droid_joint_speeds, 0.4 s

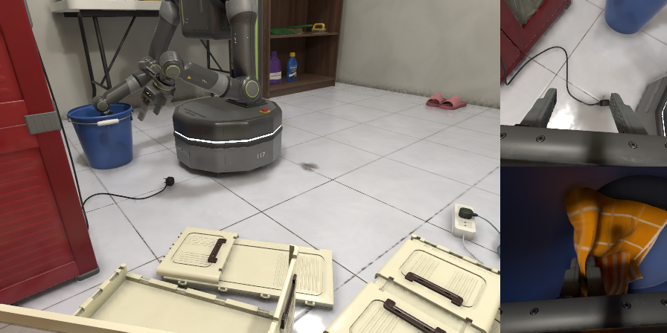R joints 22 11 43 9 -80 -89, 434 -323 91, -26 -4 -96, 96 -7 -26, 7. L joints 3 11 114 41 -94 -49, 443 172 340, 27 -52 -81, -88 -47 0, 70. Torso joints 244. Camera 820 1244 634, -55 -72 -42, -79 61 -1

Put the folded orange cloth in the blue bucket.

[-0.02, 0.00, 0.03, 0.01, 0.00, 0.01, 0.62, 0.00, 0.00, 0.00, 0.00, 0.00, 0.00, 0.37, 0.000]
